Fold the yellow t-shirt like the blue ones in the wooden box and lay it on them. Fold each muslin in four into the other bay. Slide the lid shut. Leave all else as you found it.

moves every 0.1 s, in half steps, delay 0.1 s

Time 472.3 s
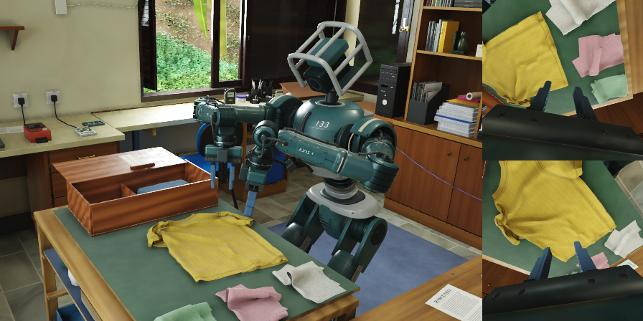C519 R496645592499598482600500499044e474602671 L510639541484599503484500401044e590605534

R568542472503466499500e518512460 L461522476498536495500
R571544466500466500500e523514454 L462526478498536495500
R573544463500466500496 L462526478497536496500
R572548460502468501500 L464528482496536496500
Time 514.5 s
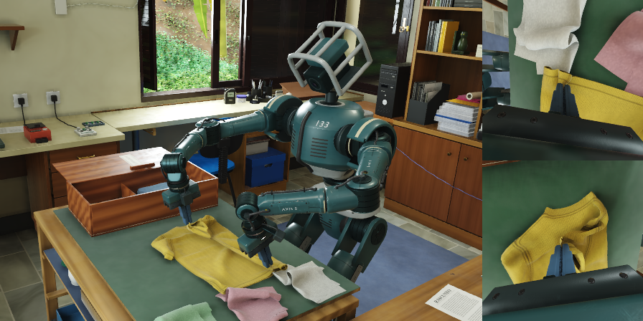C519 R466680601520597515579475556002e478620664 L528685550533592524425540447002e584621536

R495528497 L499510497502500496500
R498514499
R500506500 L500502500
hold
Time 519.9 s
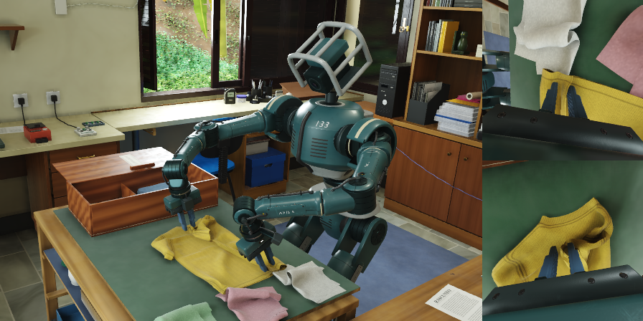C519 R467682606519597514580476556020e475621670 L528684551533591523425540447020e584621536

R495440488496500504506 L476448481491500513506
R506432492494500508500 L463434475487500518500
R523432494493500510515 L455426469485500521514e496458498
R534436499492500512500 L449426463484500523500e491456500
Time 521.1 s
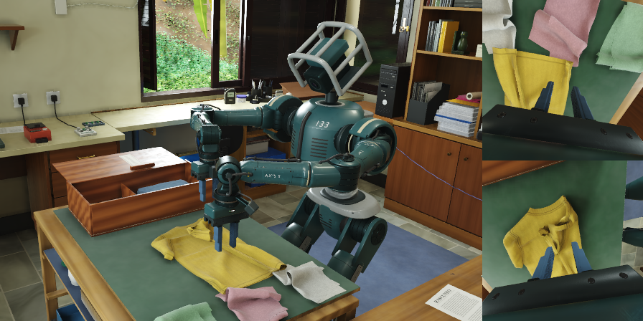C519 R483660611500600500582500557035e470609685 L496660530498600499418498443035e571609542

Re500496504
R502502501 L500502500499500502500
hold
hold
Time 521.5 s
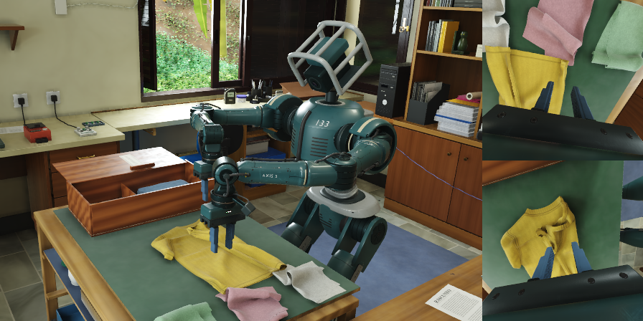C519 R484660612500600500582499558035e470609685 L495660529497600498418497443035e571609542

R488504496
R478510491
R468518488
R462526486
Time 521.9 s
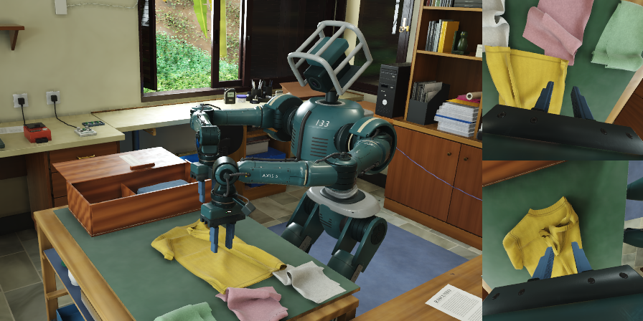C519 R481662610501600501582499558035e470609684 L495660529497600498418497443035e571609542

R458532486497500501500
R458538486
R462542490
R471544492
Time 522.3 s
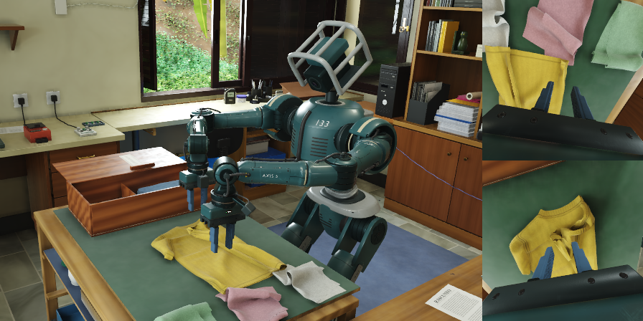C519 R472670607501600500582500558035e470614682 L495660529497600498418497443035e571609542

R477546493
R482550495
R487550498
R491546500
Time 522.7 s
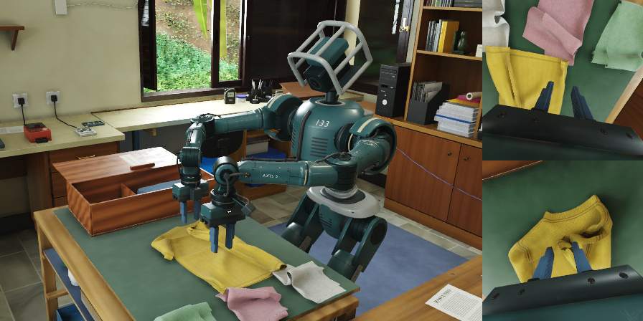C519 R468681606501600499582500558035e471619681 L495660529497600498418497443035e571609542

R494538499e502512496
R496528500
R500514500499498502500
hold
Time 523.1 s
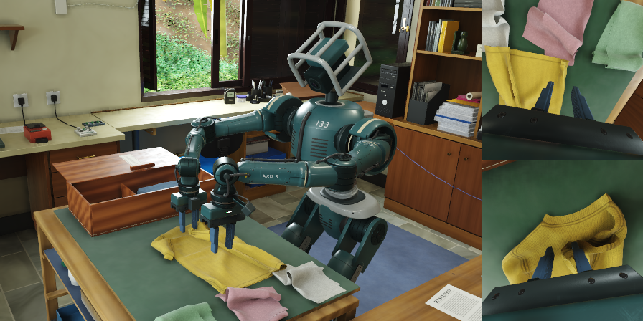C519 R467687606500600499582500558035e472621681 L495660529497600498418497443035e571609542

R500500500
hold
R500500500500500500490
hold
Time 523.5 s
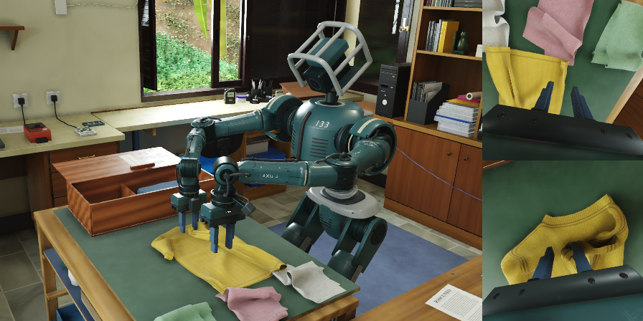C519 R467687606500600499581501558029e471621681 L495660529497600498418497443035e571609542

hold
hold
R500500500500500500492
hold
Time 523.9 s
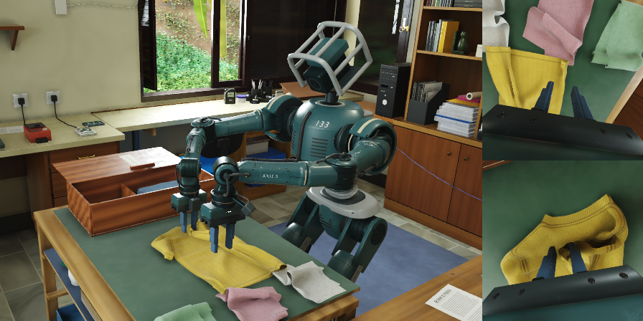C519 R467687606500600499581501558017e471621681 L495660529497600498418497443035e571609542

R500500500500500500491
hold
hold
R500500500500500500503
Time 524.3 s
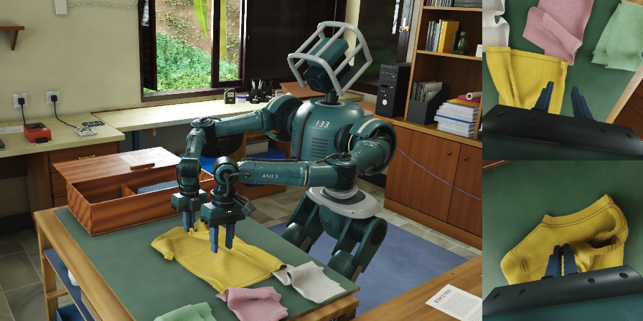C519 R467687606500600499581501558006e471621681 L495660529497600498418497443035e571609542

R500500500500500500495
hold
hold
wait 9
R496498498503500499500
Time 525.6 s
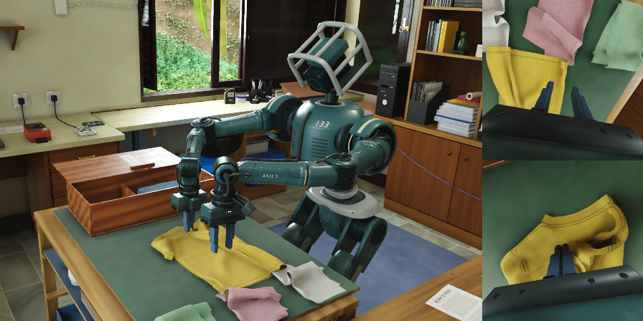C519 R467687606500600499581501558002e471621681 L495660529497600498418497443035e571609542

R495494497504502497500
R491492495504502496500
R488490496505500494500
R485492495505500494500
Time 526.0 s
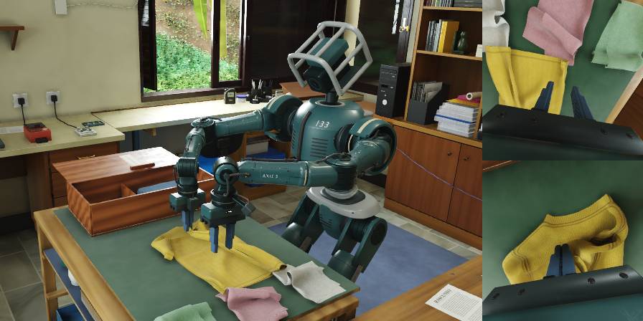C519 R465686606503600502582497558002e472621678 L495660529497600498418497443035e571609542

R483494494504502496500
R483498494503502495500
R483500494503500495500
R484502492504500496500
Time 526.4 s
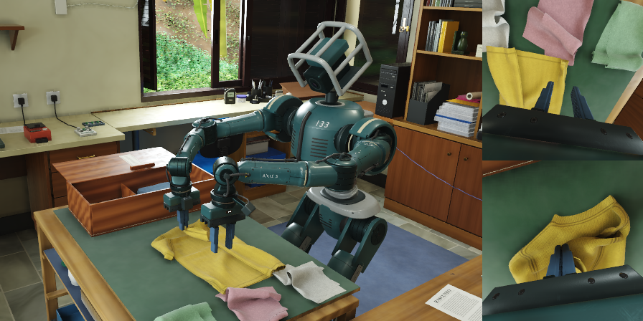C519 R462685604506600505582492557002e473621675 L495660529497600498418497443035e571609542

R482502491504500496500
R484504492504500496500
R486506493502500496500
R489506495501500498500
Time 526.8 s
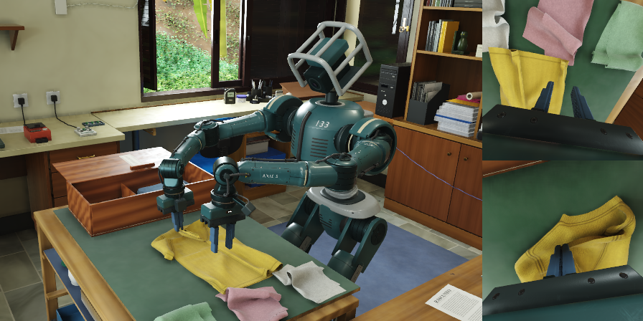C519 R458686602511599508581487557002e476621668 L495660529497600498418497443035e571609542

R491504495
hold
hold
hold
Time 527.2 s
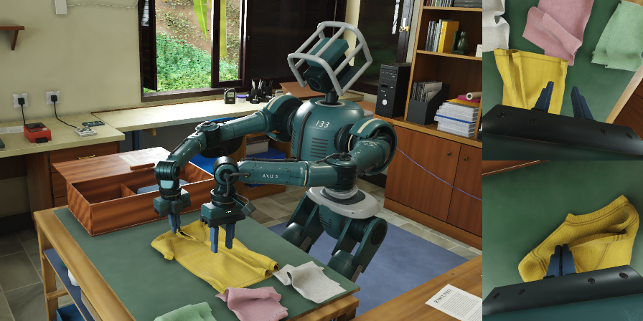C519 R457686602511599508581486557002e477622667 L495660529497600498418497443035e571609542

hold
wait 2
R504490502
R507476504
R514462507499500502500
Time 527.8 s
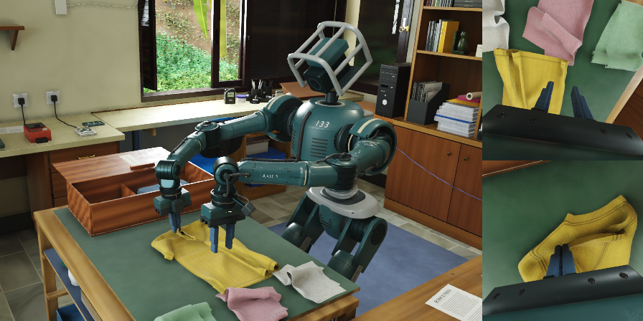C519 R458684602511599508581486557002e476621668 L495660529497600498418497443035e571609542

R519454512
R526450515497500501500e483472534
R529448517496500503500e483466538
R537448521e486470538
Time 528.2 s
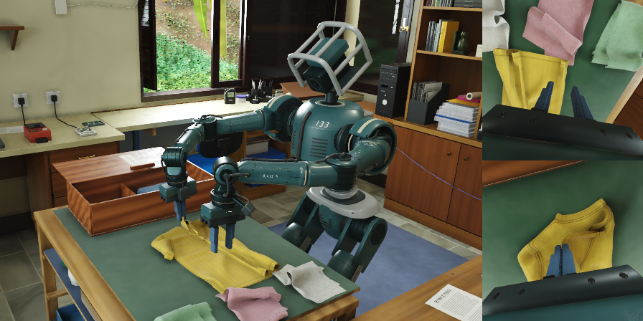C519 R462675604509599506581489557002e474617673 L495660529497600498418497443035e571609542

R542450523499500502500e488478537 Le500494500
R545454527498500504500
R548456529496500503500
R552466531496500503500
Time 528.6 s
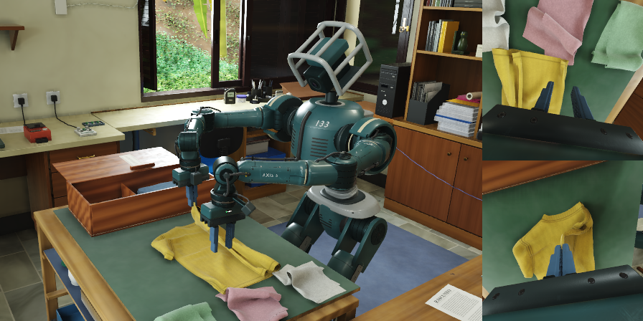C519 R471664610505600504582493557002e471611681 L495660529497600498418497443035e571608542

R552472531498500504500
R553482533498500504500
R553490533496500503500
R554494534496500504500e496492530
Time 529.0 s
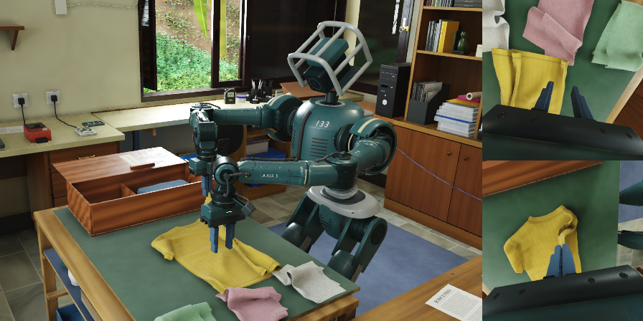C519 R483659618502600501582498557002e469609691 L495660529497600498418497443035e571608542

R558496536496500504500e497488528
R558498536497500505500e497496523
R557498538498500504500e499500515
R556500535498500504500e499498511
